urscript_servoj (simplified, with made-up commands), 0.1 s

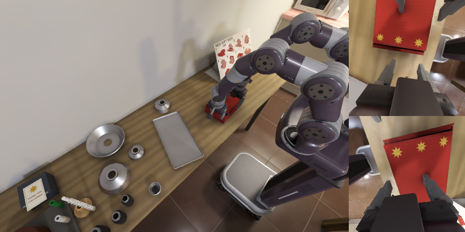R joints -29 41 22 93 0 23 -60, 413 9 104, 1 1 -100, 100 -1 1, 86. L joints 5 28 43 88 40 28 -133, 427 155 108, 0 -31 -95, -100 1 -1, 60. Torso joints 779. Base. Camera 192 744 844, 43 -43 -79, -71 -70 -1
right: servoj([-0.5121, 0.7125, 0.3871, 1.6310, 0.0022, 0.4009, -1.0554])
right: rq_move(22)
left: servoj([0.0942, 0.4825, 0.7563, 1.5348, 0.7014, 0.4964, -2.3164])
left: rq_move(91)
set_torso([0.779])
set_base([0.000, 0.000, 0.0000])

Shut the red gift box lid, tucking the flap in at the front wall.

right: servoj([-0.5111, 0.7434, 0.3993, 1.6164, 0.0167, 0.3784, -1.0692])
left: servoj([0.1756, 0.3266, 0.7331, 1.7421, 0.4521, 0.3505, -2.1781])
set_base([0.000, 0.000, -0.0003])
